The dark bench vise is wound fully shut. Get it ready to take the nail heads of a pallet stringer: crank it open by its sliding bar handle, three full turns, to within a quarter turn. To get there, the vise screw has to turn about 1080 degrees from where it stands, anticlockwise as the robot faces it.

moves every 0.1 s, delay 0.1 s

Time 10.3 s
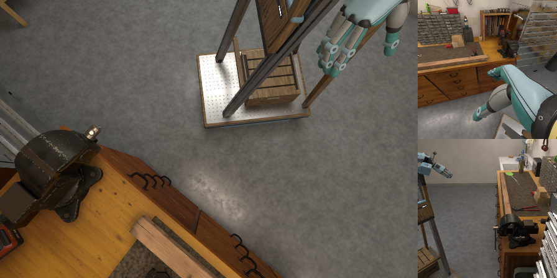C580 R570596305519583447406500467096t515488623i521606624m504606625r487607622l472604602e532534419

hold
Rt507504501i500503499m500501500
Rt537527501i501509496m500509499r500504499
Rt558557487i503525486m500522495r499513495l497504497
Rt550582467i505530479m500539482r497528485l494509493
Rt510587453i505528478m500535479r496531480l490516486
Rt485561464i503516485r496521484l491516485
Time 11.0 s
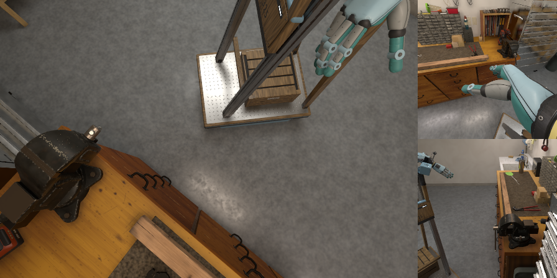C580 R570596305519583447406500467073t575540612i524627613m504630619r486621616l470606601e532534419

Ri501505495l494508492
Rt489510495i500501499m501500501r499502498
Rt494498506i501490509m501475517r500489509l499499501
Rt491489513i502484513m501418516r503442521l503475513
Rt483483516i502473518m501394475r507402494l512434505
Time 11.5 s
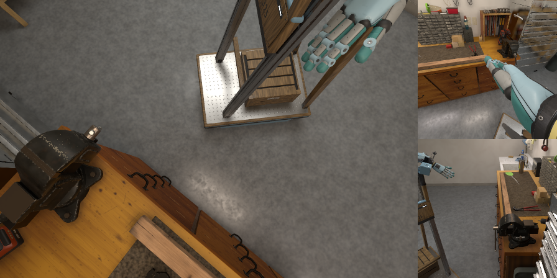C580 R570596305519583447406500467021t558599580i527636605m505636616r483635607l461617592e532534419

Rt477481514m501423445r507413451l516423471
Rt482488506i501487507m501470450r505456440l510449452
Rt491494501i500494503m500496479l507485462
Rm500500493
Rt500498500m500500494r500500496l501501495
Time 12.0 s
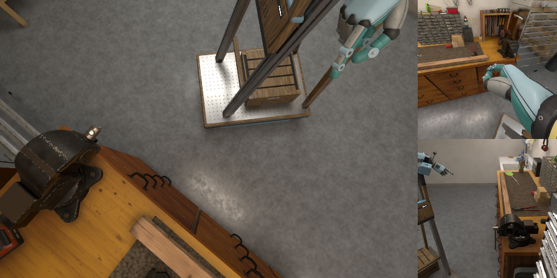C580 R570596305519583447406500467000t533580595i529611621m505540569r490538561l478537559e532534419

R501499500t500498500r500500498l501500498
R502497496498500499500m500500498l500500498
R504493490496499499500l500500498
R508488482493499497500
R511482474489498496500l500501499
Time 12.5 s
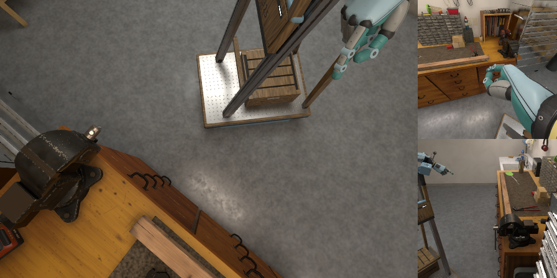C580 R571595304519582446406500466000t533578595i529610621m506540564r490538559l478537555e532535418

R514476465486498494500
R514470457482498491500
R507471451481501488500e497504474
R490479450482508486500e494505471
R465494452485517483500e490506469
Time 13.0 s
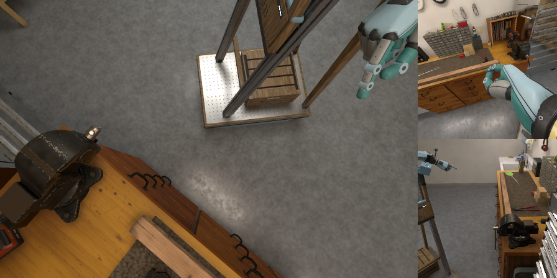C580 R575585288527567431406502465000t533578595i529610621m506540564r490538559l478538554e532536410

R441510457489526482500e488507469
R421523462491532480500e486508469
R404533467491538481500e482510466
R389546469491540485500e476514459
R384561472493536494500e468520450
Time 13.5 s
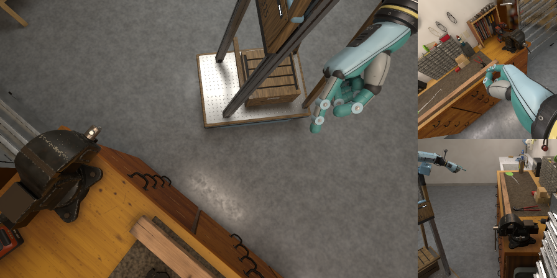C580 R549590272512551415403523499000t533578595i529610621m506540564r490538559l478538554e526539397

R385573475496529503500e461526444
R391579480497522509500e454531442
R397581485497517512500e448536444
R402581491496513512500e441540448
R407581497495510510500e436545454
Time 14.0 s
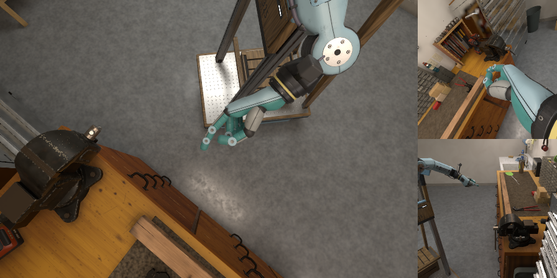C580 R505618263480545413407519531000t533578595i529610621m506540564r490538559l478538554e509551377

R413579503493507508500e431549461
R421577508491505505500e427552469
R429574513488504503500e425556477
R437570518486502500500e424558485
R445566521484501498500e425560493
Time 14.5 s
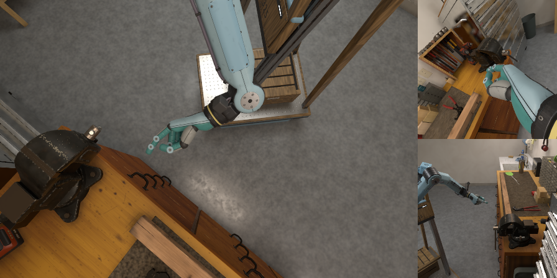C580 R475645264469535412409513538000t533578595i529610621m506540564r490538559l478538554e487566366

R452560525482500495500e426561502
R460554527480499493500e429561509
R466547528479499491500e433560516
R473540529478499490500e438561520
R478534530477500489500e444557524
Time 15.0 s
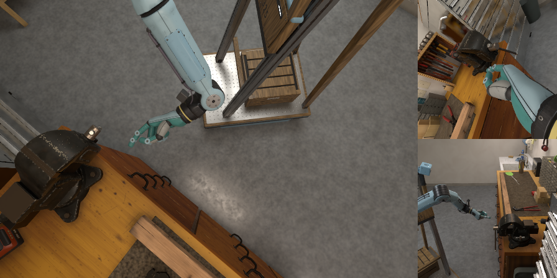C580 R456668273469516406410527534000t533578595i529610621m506540564r490538559l478538554e459589366

R482528530476500488500e449556527
R485522529477500488500e456553528
R488517527478500489500e461549529
R490512526479501490500e467544528
R492508524480501490500e472540527
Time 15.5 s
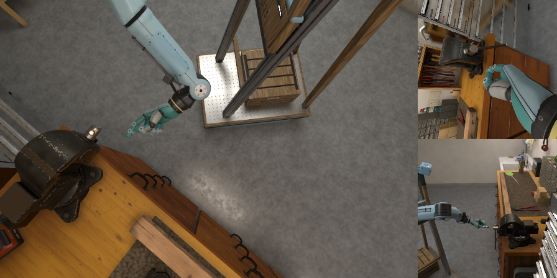C580 R449678284470492405416548523000t533578595i529610621m506540564r490538559l478538554e440609376

R493505521482501491500e477535524
R495502518484501492500e483529520
R496501515487501494500
R497500512491501496500e489518512
R499500508494501498500
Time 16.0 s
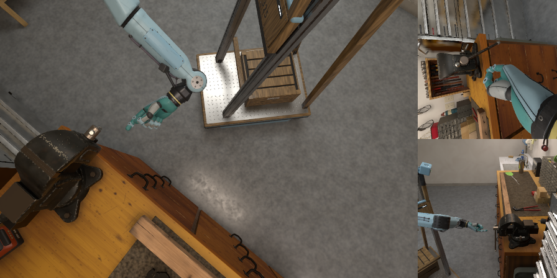C580 R446680292466474409422562511000t533578595i529610621m506540564r490538559l478538554e431622385

hold
R501499502498500499500
hold
hold
hold
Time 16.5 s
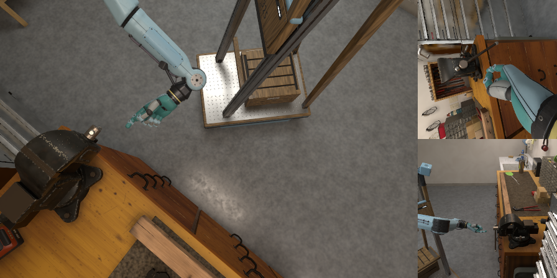C580 R445680294465470411424564508000t533578595i529610621m506540564r490538559l478538554e430626388

hold
hold
R501498501
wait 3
R484504487500500501500
R466509473
R449512462
R444512462
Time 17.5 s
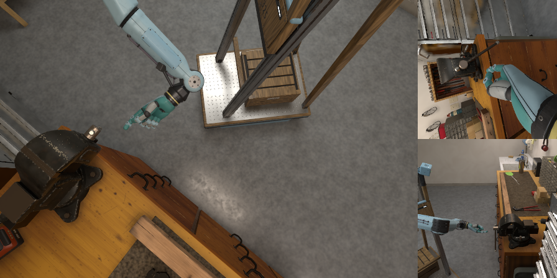C580 R440681290465470411424564508000t533578595i529610621m506540564r490538559l478538554e429627388

R447509475
R454505492
R461500509
R464493520
R466482525
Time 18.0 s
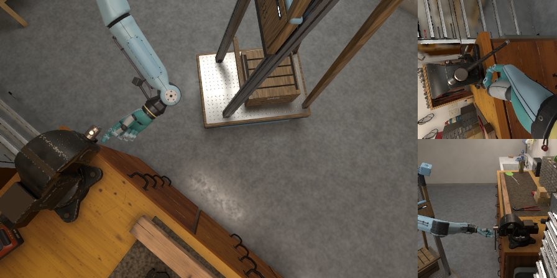C580 R422684283465470411423564508000t533578595i529610621m506540564r490538559l478538554e428628391

R466471528
R469456526
R475443522
R488434512i503500500
R502430501
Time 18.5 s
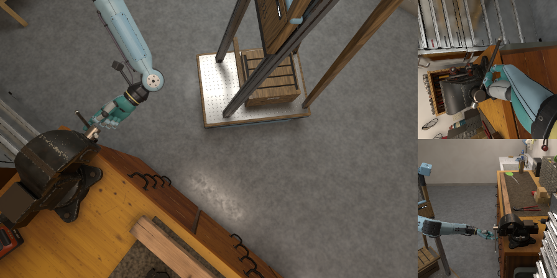C580 R410674292465470411424565508000t533578595i526612621m506540564r490538559l478538554e425617405

R519434487i504496501e519449497
R532442476i504494502
R545457467i504493502
R552473461i503491504
R556494458i501491504
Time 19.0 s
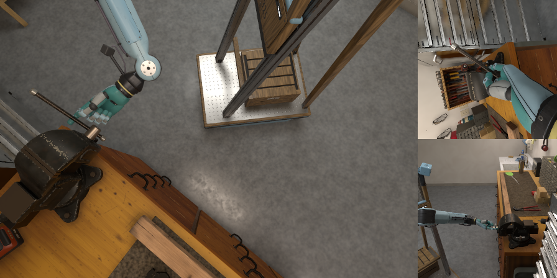C580 R415651288465470411424564508000t533578595i530615619m506540564r490538559l478538554e431599405

R555514458i499491504
R549534463i498491503
R540550471
R525562483
R511568494i497498501
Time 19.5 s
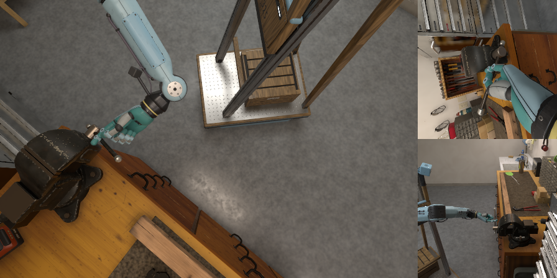C580 R433655274465470411423563509000t533578595i533605622m506540564r490538559l478538554e436605385

R493567508i497501500
R479561520i497503500
R464547531i497504499
R456533539i496503499
R450513543i497506498
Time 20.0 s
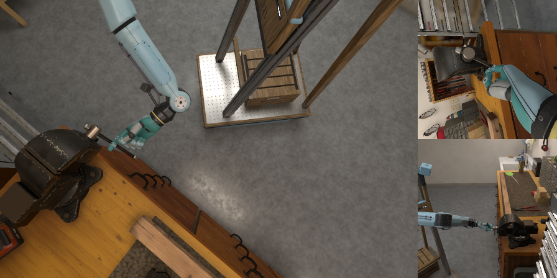C580 R430681277465470411423564508000t533578595i528603624m506540564r490538559l478538554e432623384

R448494544i499505499
R452472541i501505499
R459456535i501505498
R472441525
R485433514i502504498e510440530
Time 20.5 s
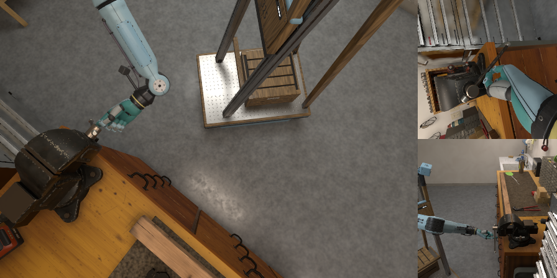C580 R414678291465470411424564508000t533578595i524607623m506540564r490538559l478538554e427617399

R502429501i504505498
R518432489i505502499
R533442476i506499501
R545455467i505494503
R553474461i505492504
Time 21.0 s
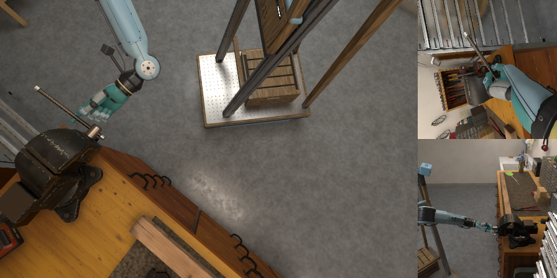C580 R413654291465470411424565508000t533578595i526620617m506540564r490538559l478538554e432597405

R557493457i504490505
R555515459i502489505
R550533463i499489505
R539550472i497491504
R526561482i495493503
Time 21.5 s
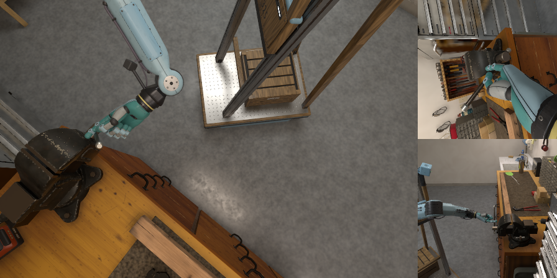C580 R433654276465470411423564509000t533578595i534610621m506540564r490538559l478538554e439601384

R509567495i495496501
R493567508i496497501
R477559521i497498500
R464548531i498500500
R455530539
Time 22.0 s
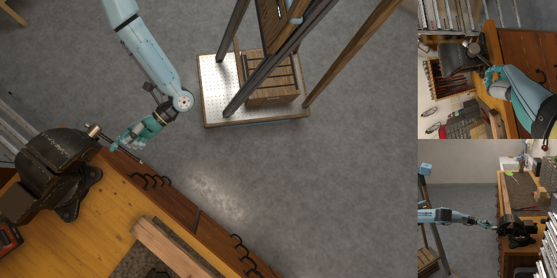C580 R435676274465470411423564508000t533578595i529602624m506540564r490538559l478538554e437616378

R450513543i499503499
R449491543i500505498
R452473541i501508498
R461454534i502509497e496452546
R471441526i503510497
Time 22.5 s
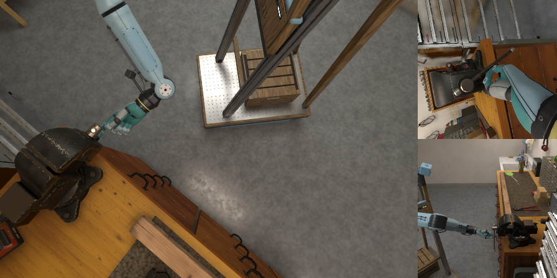C580 R416679290465470411424564508000t533578595i525603624m506540564r490538559l478538554e429613397

R487432513i503508497
R502429501i504508497
R519433487
R533441476i504501499
R545457466i504495502
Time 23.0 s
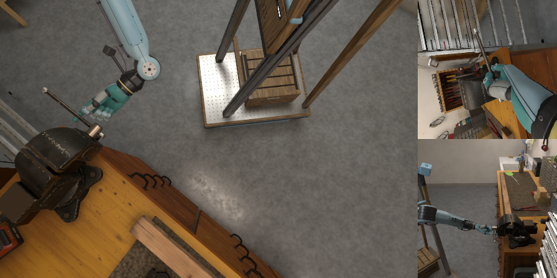C580 R413656293465470411424565508000t533578595i527620617m506540564r490538559l478538554e435593403

R553474460i504492504
R557495457i503489506
R556514458i500488506
R549535463i498489505
R539550471i498492503
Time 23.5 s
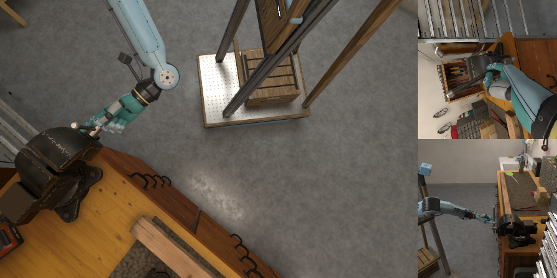C580 R428650280465470411424564509000t533578595i534616618m506540564r490538559l478538554e440592391

R524562484i498494503
R509567496i497496502
R492566510i497498501
R478560521i497499500
R464546532i497503499e480524519
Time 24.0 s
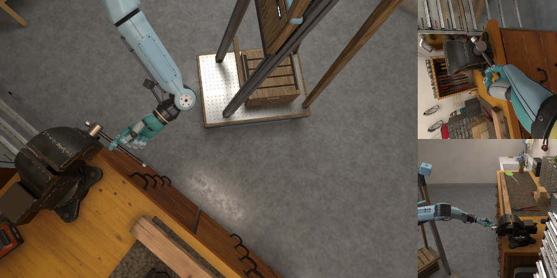C580 R437671274465470411423564508000t533578595i531604623m506540564r490538559l478538554e440610376

R456531538i496502500
R457515537i497503499
R463504532i499506498
R475498522i501508497
Ri502509497
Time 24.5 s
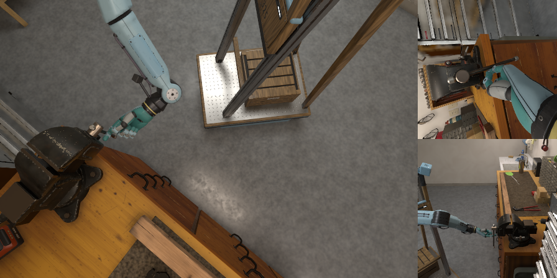C580 R422684287465470411424564508000t533578595i525604623m506540564r490538559l478538554e432615387

Ri502506498
Ri502505498
Ri503505498
hold
Ri504504498
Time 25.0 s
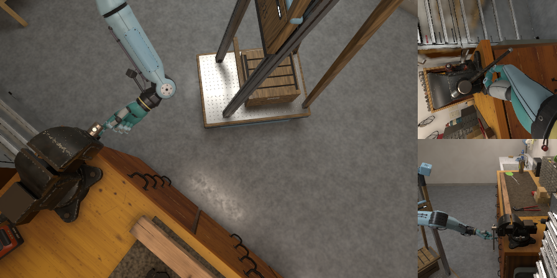C580 R419684289465470411424564508000t533578595i526611621m506540564r490538559l478538554e432614389

Ri504503498
R504498503i504503498
R511500507i504502499
R521500516i503501499
R532500529
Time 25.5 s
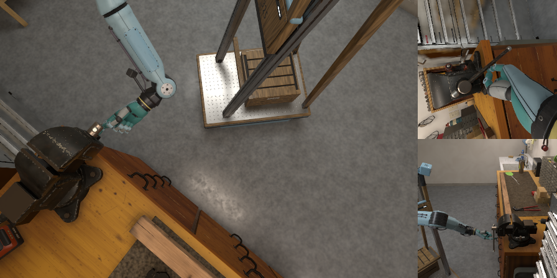C580 R420684289465470411424564508000t533578595i529613620m506540564r490538559l478538554e432614389

R539500539i498498501
R543500546i498498501
R540500544500500500500i498498501
R534499537e499501502
R524499526e501500498
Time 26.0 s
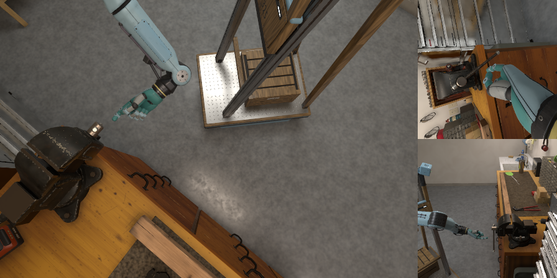C580 R435684304465471411424564509000t533578595i529611621m506540564r490538559l478538554e431614391

R514499516e501500498
Re501500498
hold
R502499501
hold
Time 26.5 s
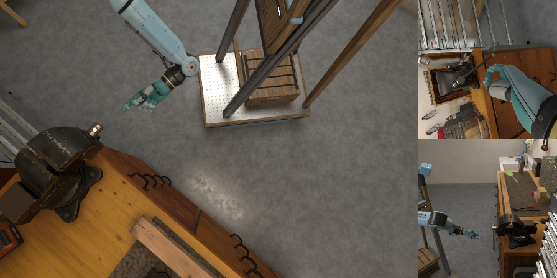C580 R439685309465470411424564509000t533578595i529610621m506540564r490538559l478538554e431614390

hold
hold
hold
hold
hold
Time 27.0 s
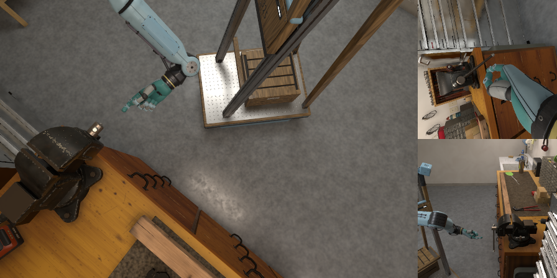C580 R440685309465470411424564508000t533578595i529610621m506540564r490538559l478538554e431614390

hold
hold
hold
hold
hold
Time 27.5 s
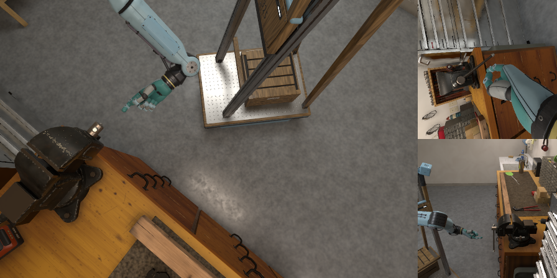C580 R440685309465470411424564508000t533578595i529610621m506540564r490538559l478538554e431614390

done
